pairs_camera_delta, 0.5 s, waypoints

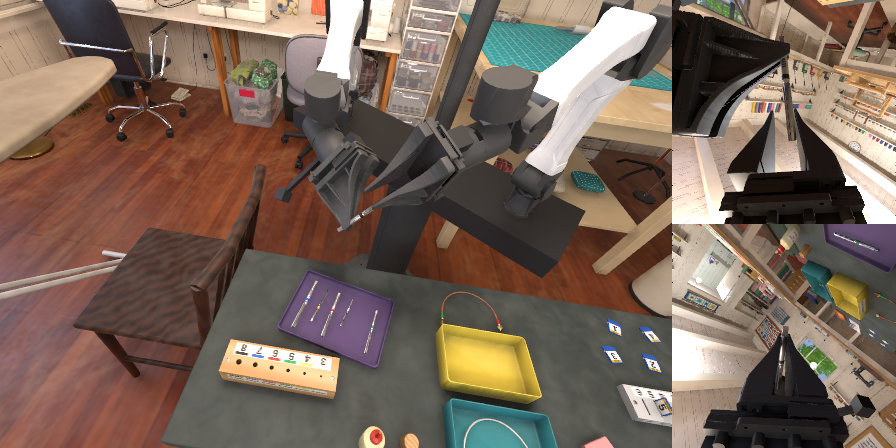R 16 -2 496, 41 81 -42, 61 9 78, 7. L 57 -39 446, -89 39 -25, 45 86 -25, 24. Camera 547, 9 -69 -72

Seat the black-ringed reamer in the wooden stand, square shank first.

R: position x=+10 y=-6 z=+6 rotation rx=+7.5 ry=+12.5 rz=-4.0 grip=-7 | L: position x=+4 y=+4 z=+11 rotation rx=-3.3 ry=-8.9 rz=+1.8
